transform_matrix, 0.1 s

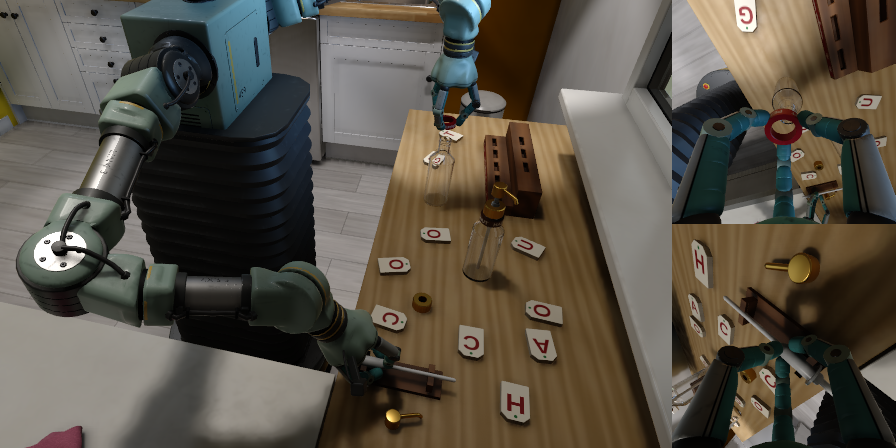R 479 -434 37, 50 25 -83, -87 14 -48, 12, tips 0 -10 144, 15 7 146, -14 6 146. L 527 98 218, 1 1 -100, 99 13 1, 36, tips 0 26 146, 23 -13 146, -23 -13 146. Base. Camera 512 -875 701, -19 74 -64, 97 24 0
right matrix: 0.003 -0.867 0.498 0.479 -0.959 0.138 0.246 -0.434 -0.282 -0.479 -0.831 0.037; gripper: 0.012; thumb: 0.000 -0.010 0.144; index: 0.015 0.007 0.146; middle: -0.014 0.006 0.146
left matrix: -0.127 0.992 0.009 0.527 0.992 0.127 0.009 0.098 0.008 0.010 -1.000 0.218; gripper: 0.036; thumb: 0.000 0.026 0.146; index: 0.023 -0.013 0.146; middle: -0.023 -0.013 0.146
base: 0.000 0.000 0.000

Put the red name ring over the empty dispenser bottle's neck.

right matrix: 0.004 -0.867 0.499 0.478 -0.960 0.137 0.245 -0.434 -0.280 -0.480 -0.831 0.038; gripper: 0.000; thumb: 0.000 -0.003 0.140; index: -0.006 0.001 0.135; middle: 0.007 0.001 0.135
left matrix: -0.128 0.992 0.003 0.530 0.992 0.128 0.000 0.087 0.000 0.003 -1.000 0.221; gripper: 0.021; thumb: 0.000 0.013 0.141; index: 0.007 -0.004 0.138; middle: -0.007 -0.004 0.138
